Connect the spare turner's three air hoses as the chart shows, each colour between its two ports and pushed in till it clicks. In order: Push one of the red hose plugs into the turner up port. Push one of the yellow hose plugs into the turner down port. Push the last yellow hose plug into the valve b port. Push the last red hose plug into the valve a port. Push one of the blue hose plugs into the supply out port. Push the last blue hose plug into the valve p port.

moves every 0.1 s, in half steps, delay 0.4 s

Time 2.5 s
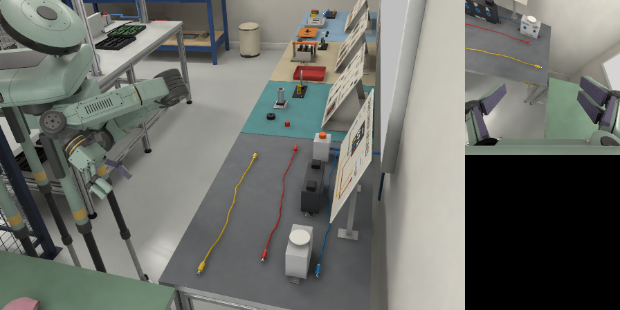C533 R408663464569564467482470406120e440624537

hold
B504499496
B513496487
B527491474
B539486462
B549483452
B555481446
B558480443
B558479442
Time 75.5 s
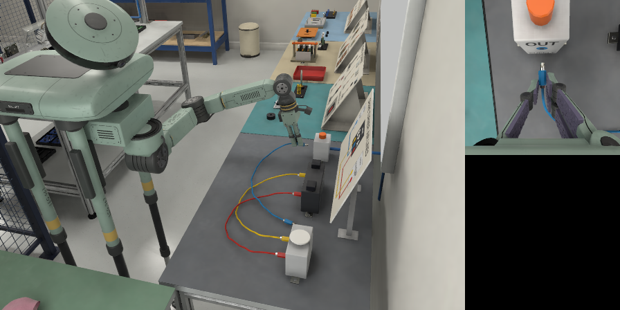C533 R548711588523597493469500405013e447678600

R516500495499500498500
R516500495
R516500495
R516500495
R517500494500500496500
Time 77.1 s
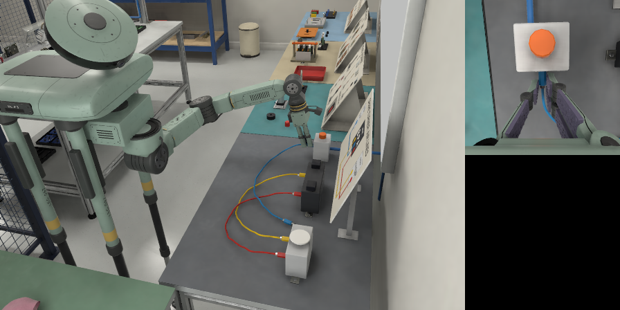C533 R557711585523597492469499405013e456676596

R499500498500500500500
hold
hold
hold
R500500500500500500517
hold
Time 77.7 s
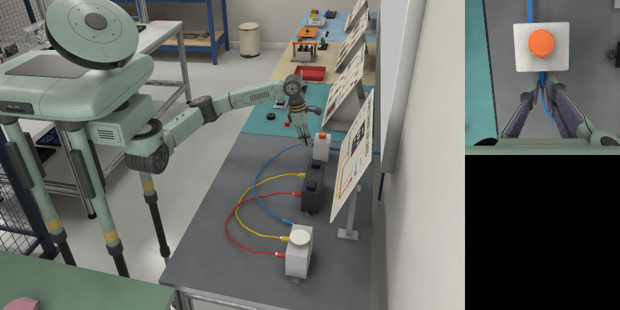C533 R557711585523597493469500405013e455676597

hold
hold
hold
hold
R497496499
R489484502
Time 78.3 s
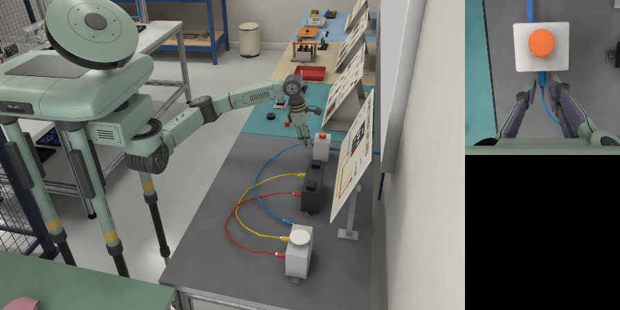C533 R557711585523597493469500405027e455676597

R479466503499502498500
R463450492497504490500
R448444473493506485500e442508524
R443456444493506481500e435524523
R445476421492508479500e439534518
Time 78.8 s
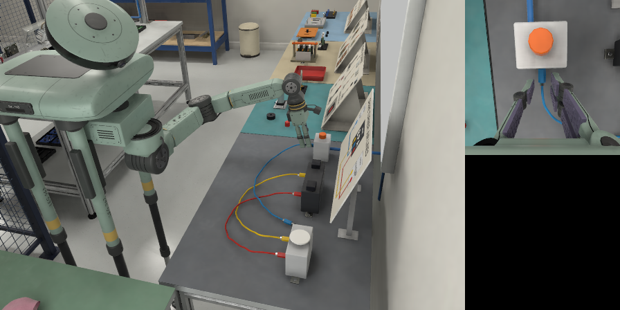C533 R555709585523597493469500405030e455675597

R447488408490508480500e443544514
R448494405489510481500
R453494402490512483500
R456498400490512483500
R462502399493516488500
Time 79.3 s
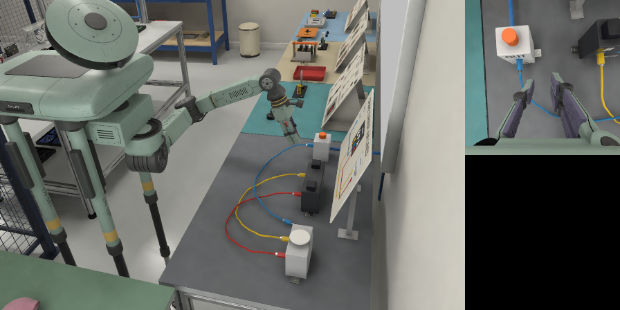C533 R542699572538591486464501407030e440678602

R466506394496520493500
R471510394500518504500
R475512396506516513500
R476514395509514518500
R478516394510512517500
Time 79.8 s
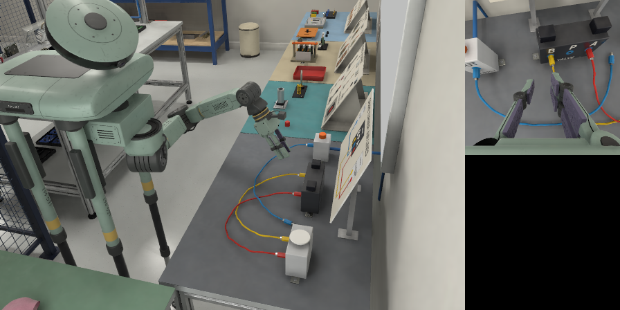C533 R530698546548584475453501412030e432689603

R482516396510510517500
R484518395511508519500
R487518401513508518500e603462447
R488516407512508516500
R492512428508506514500
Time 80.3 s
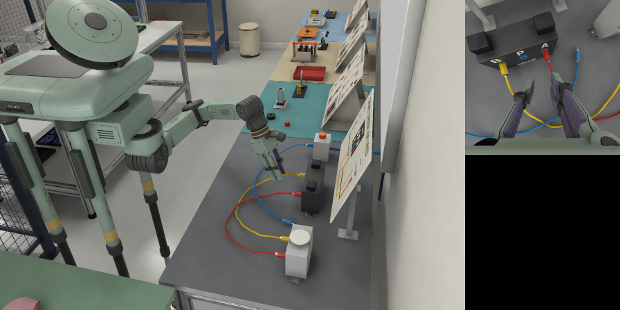C533 R523701518535591476442501418030e448681600

R495510449505504509500
R498506473
hold
R500500500500500500500
hold
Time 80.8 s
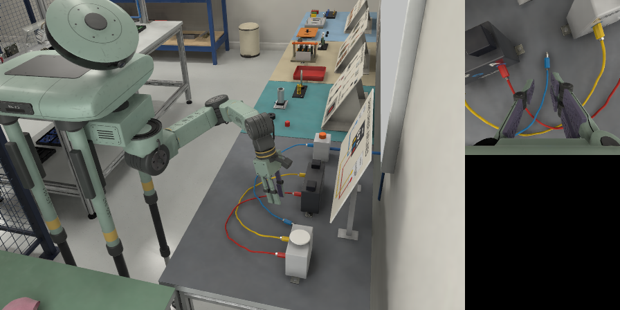C533 R520706495520597484437500422030e472671586

R502502499
R507512496500498500500
R514526489500496500500
R518542484500494500500
R520552483500494500500
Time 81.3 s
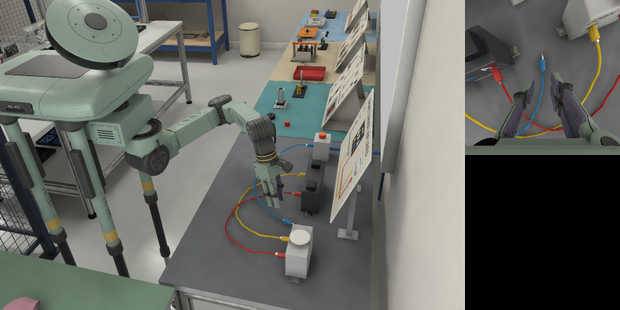C533 R520706493519597485437500422030e476670583

R513550487500496500500
R508542493
R502530496499498498500
R502524499
R500512500500500500500
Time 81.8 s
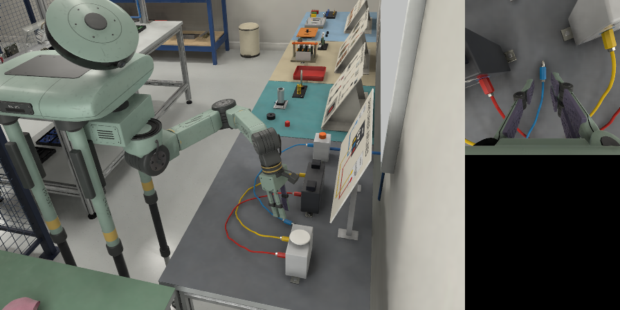C533 R524716489519597486440500420030e478673581

hold
hold
R500502500500500500470
hold
hold
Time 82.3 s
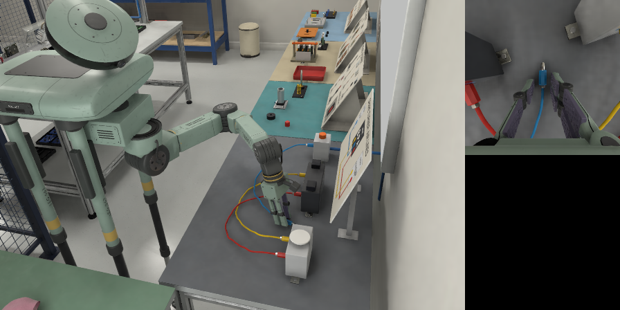C533 R525722489519597486441500419030e479677580

hold
hold
hold
hold
hold
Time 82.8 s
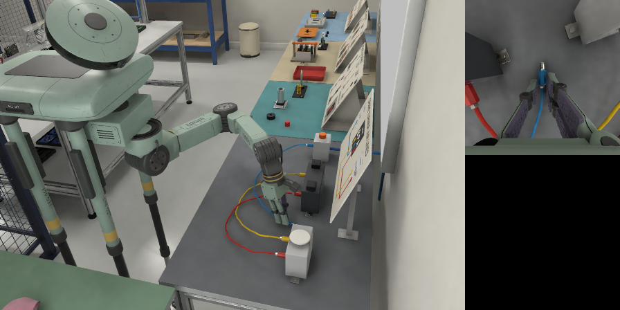C533 R525722488519597485441500419014e479677580

R491482508499498498500
R481462519497496495500
R472438535493492488500
R467426553489486486500
R472424573489482486500e418496561
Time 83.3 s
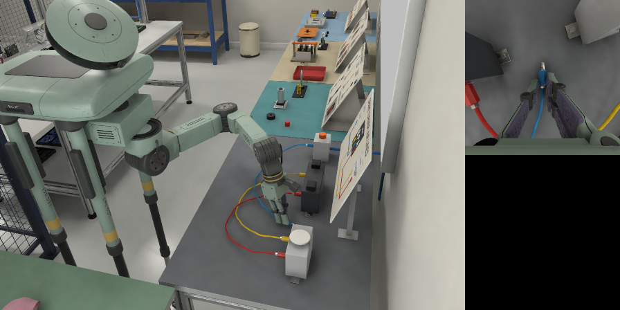C533 R525722489519597486441500419013e479677580

R483434588493478488500e415502556
R502458599498476497500
R521484604504474507500
R541518592508478516500
R553544568507482519500
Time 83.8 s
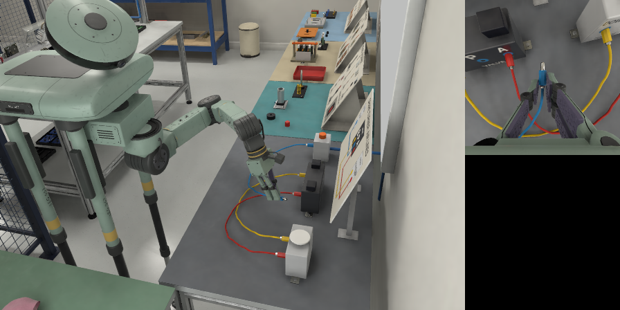C533 R518705502533593481451500413013e465673591

R549552538508486516500
R535546512506492510500
R520526498503496505500
hold
hold
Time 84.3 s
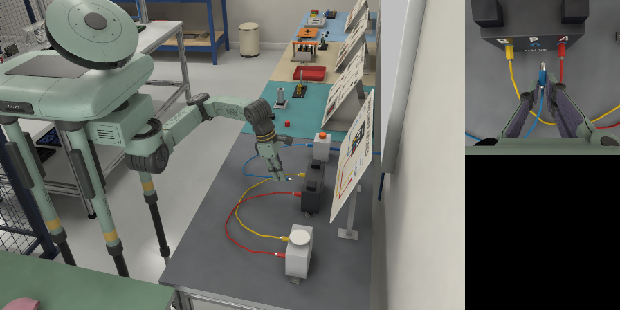C533 R526707525526596490469499405013e454673598

R500500500
R503500501
R514500496
R524500493
R524502493
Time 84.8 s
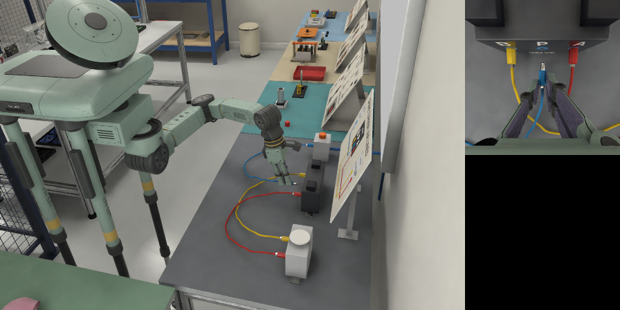C533 R529711525523597493471500404013e458674595

R519500496
R516500495501502497500
R514500496
R514500496
R514500496
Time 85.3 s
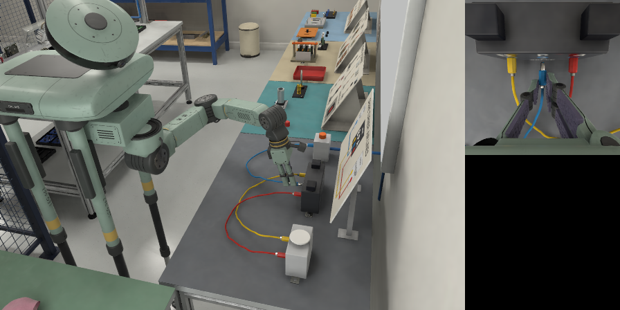C533 R534711524523597493471500404013e461673594

R517500494498500497500
R517502494
R517502494499500494500
R520502495
R519502496
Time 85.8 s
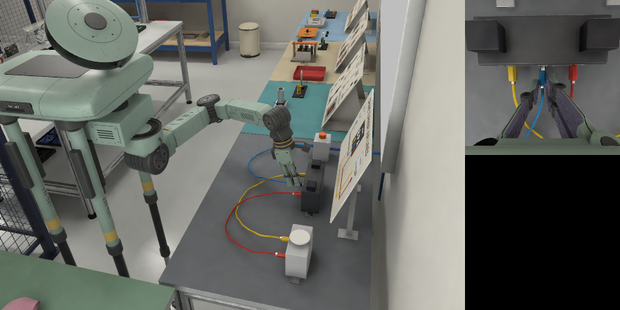C533 R537711523523597493471500404013e464673592

R516502495497500495500
hold
hold
R506500499499500498500
R498500501501500502500
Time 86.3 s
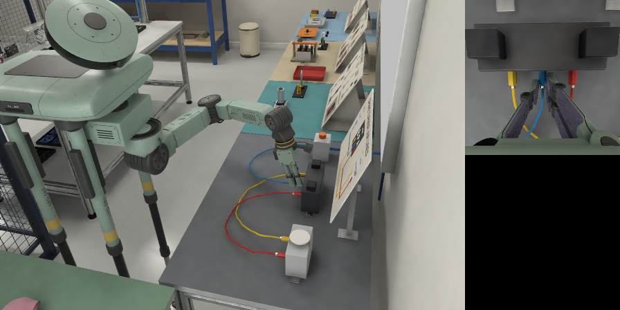C533 R539711522524597493471500404013e465673591

hold
R498500501
hold
hold
R498500501500500500517
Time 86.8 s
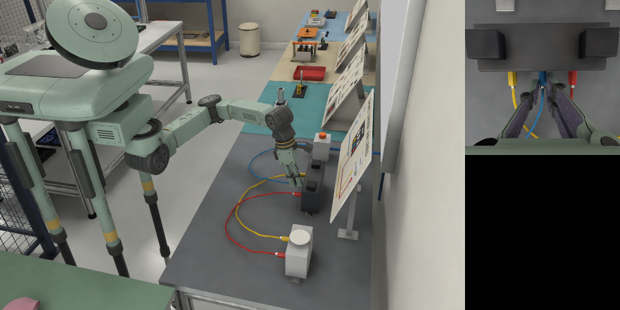C533 R539711522523597493471500404013e465673591

hold
hold
hold
hold
hold
R494492501500500500515
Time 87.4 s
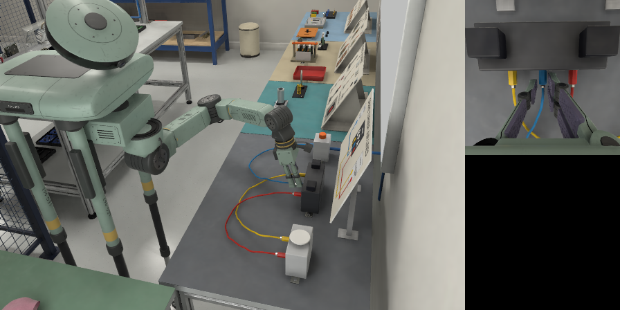C533 R538711523523597493471500404023e464673592

R486476504
R474456507499500494500
R461438512495500484500e454492525
R447428516493500476500e431504537
R437424519491500473500
R432428520491500473500
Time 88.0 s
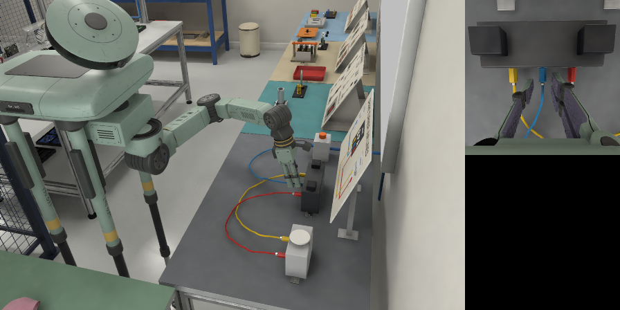C533 R537709523523597493471500404036e464672592

R434434519492500475500
R444444515492500479500
R458458511493500485500
R474476507497500490500
R488490503
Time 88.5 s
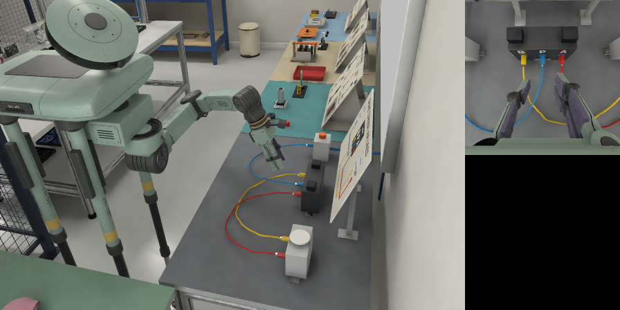C533 R522691527543589487471500404045e445672601

hold
hold
hold
hold
hold
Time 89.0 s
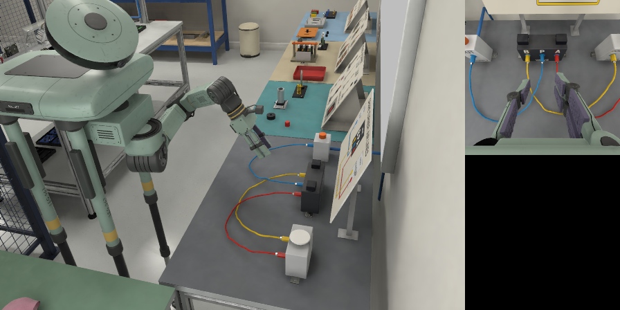C533 R512681530555582484471500404045e433675604

hold
hold
hold
hold
hold
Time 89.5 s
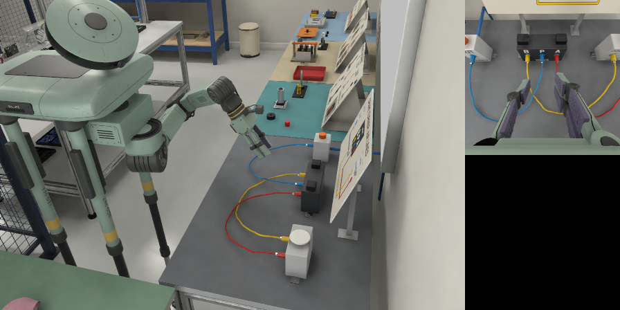C533 R512681530554582484471500404045e433674604

hold
hold
hold
hold
hold
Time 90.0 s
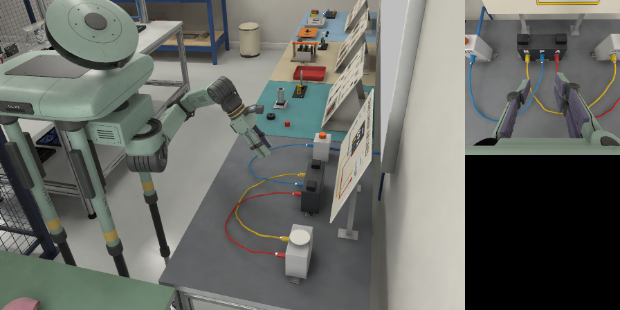C533 R512681530554582484471500404045e433674604

done
